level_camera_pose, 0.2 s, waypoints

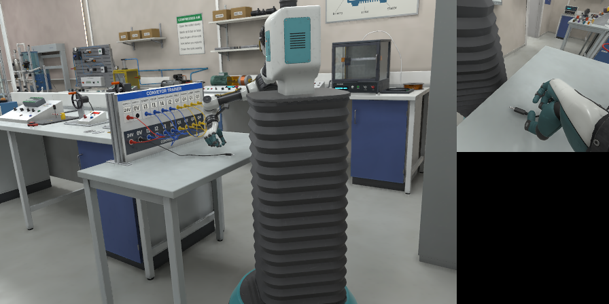R -54 435 1819, 44 87 -22, -44 0 -90, 8, tips 17 31 107, 18 64 108, 6 43 74, -10 40 66, -22 39 59. Base. Camera 1256, -1 25 97, 100 6 0
R486609705544587478456500410008t500500500i500500500m500500500r500500500l500500500 B500500500

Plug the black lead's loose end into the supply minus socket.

R489613704544587478456500410008
